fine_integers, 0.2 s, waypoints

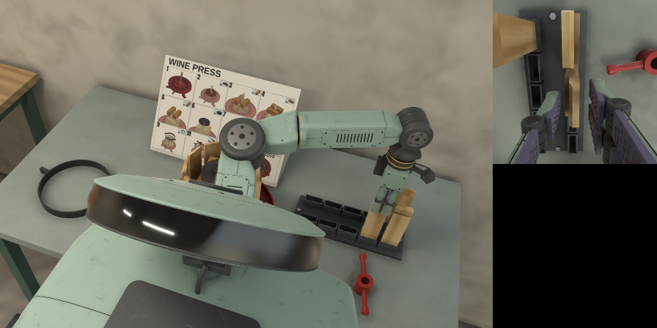R 697 -247 178, 0 0 -100, -100 1 0, 27. Base. Camera -132 -113 1068, 67 18 -72, 32 -95 6
69731,-24675,17824,22131,-22271,-69,2725,0,0,0

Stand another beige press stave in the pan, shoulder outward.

69771,-24698,17552,22034,-22367,-86,25,-22,4,1
